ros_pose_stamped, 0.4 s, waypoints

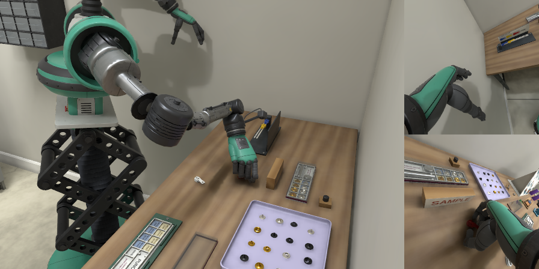R 415 -390 0, 0 -2 -100, -5 -100 2, 17, tips 17 25 107, 17 70 108, 6 44 74, -10 40 66, -21 39 60. L 421 201 306, 0 1 -100, -94 34 0, 96, tips 15 12 123, 21 -106 124, 4 -106 125, -13 -107 122, -28 -104 102. Base. Camera -6 -1142 597, 30 83 -46, 94 -35 -1
right_pose: {position: {x: 0.4146, y: -0.3902, z: 0.0000}, orientation: {x: 1.000, y: -0.026, z: 0.000, w: 0.010}}
right_gripper: {position: 0.0169}
right_thumb: {thumb_x: 0.0169, thumb_y: 0.0247, thumb_z: 0.1066}
right_index: {index_x: 0.0170, index_y: 0.0697, index_z: 0.1078}
right_middle: {middle_x: 0.0064, middle_y: 0.0436, middle_z: 0.0738}
right_ring: {ring_x: -0.0099, ring_y: 0.0399, ring_z: 0.0659}
right_little: {little_x: -0.0210, little_y: 0.0386, little_z: 0.0597}
left_pose: {position: {x: 0.4207, y: 0.2009, z: 0.3060}, orientation: {x: -0.574, y: 0.819, z: 0.003, w: 0.002}}
left_gripper: {position: 0.0960}
left_thumb: {thumb_x: 0.0151, thumb_y: 0.0121, thumb_z: 0.1231}
left_index: {index_x: 0.0211, index_y: -0.1057, index_z: 0.1242}
left_middle: {middle_x: 0.0040, middle_y: -0.1062, middle_z: 0.1253}
left_ring: {ring_x: -0.0125, ring_y: -0.1069, ring_z: 0.1215}
left_little: {little_x: -0.0281, little_y: -0.1044, little_z: 0.1022}
base: {forward: 0.0000, left: 0.0000, turn_left: 0.000}

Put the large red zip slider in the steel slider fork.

right_pose: {position: {x: 0.4152, y: -0.3915, z: -0.0076}, orientation: {x: 0.999, y: -0.030, z: 0.003, w: 0.013}}
right_gripper: {position: 0.0180}
right_thumb: {thumb_x: 0.0168, thumb_y: 0.0245, thumb_z: 0.1066}
right_index: {index_x: 0.0164, index_y: 0.0695, index_z: 0.1077}
right_middle: {middle_x: 0.0064, middle_y: 0.0436, middle_z: 0.0739}
right_ring: {ring_x: -0.0100, ring_y: 0.0398, ring_z: 0.0658}
right_little: {little_x: -0.0207, little_y: 0.0386, little_z: 0.0598}
left_pose: {position: {x: 0.4206, y: 0.2011, z: 0.3061}, orientation: {x: -0.574, y: 0.819, z: 0.003, w: 0.002}}
